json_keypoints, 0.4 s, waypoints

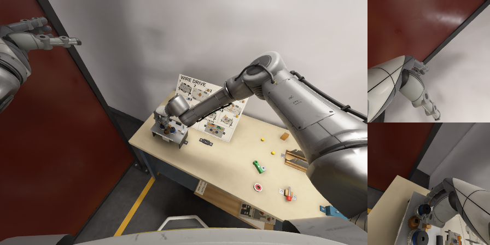R 643 88 129, 0 0 -100, 69 73 0, 29, tips 15 28 134, 26 74 136, 7 73 135, -11 43 71. L 552 291 635, 83 -56 -10, -56 -82 -7, 104, tips 9 10 133, 25 -112 135, 6 -113 135, -11 -113 131. Base. Camera 131 -2 781, 62 -3 -78, -5 -100 0
{"right": {"points": [642.7, 88.2, 248.9, 626.0, 70.6, 128.8, 659.7, 106.3, 128.9], "thumb": [14.9, 28.1, 134.1], "index": [25.9, 73.6, 135.8], "middle": [6.6, 73.2, 135.2], "ring": [-10.8, 43.4, 71.4]}, "left": {"points": [452.6, 357.2, 646.6, 516.9, 239.6, 630.3, 586.5, 341.5, 638.9], "thumb": [8.8, 9.9, 133.1], "index": [24.9, -112.5, 134.8], "middle": [6.5, -112.5, 135.3], "ring": [-11.4, -113.3, 131.3]}, "base": [0.0, 0.0, 0.000]}

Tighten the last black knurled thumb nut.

{"right": {"points": [643.2, 88.2, 244.9, 629.7, 74.6, 124.9, 655.9, 102.2, 124.9], "thumb": [15.6, 31.4, 134.2], "index": [25.5, 68.2, 135.2], "middle": [6.6, 65.5, 135.3], "ring": [-10.8, 43.3, 70.5]}, "left": {"points": [453.0, 357.7, 646.4, 517.3, 240.1, 630.1, 586.8, 342.0, 638.8]}, "base": [0.0, -0.1, 0.000]}
